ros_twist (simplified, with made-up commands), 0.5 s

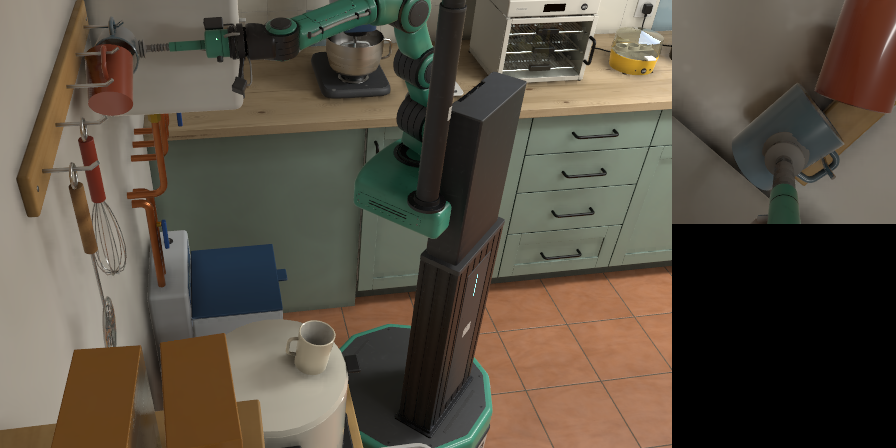R 375 584 867, 72 69 -4, -50 55 67, 0. Camera -643 1402 1419, 44 -66 -61, -82 -58 3

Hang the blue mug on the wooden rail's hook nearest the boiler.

twist: {linear: {x: -0.015, y: 0.016, z: -0.010}, angular: {x: 0.32, y: 0.33, z: 0.00}}
gripper: {position: 0.000}
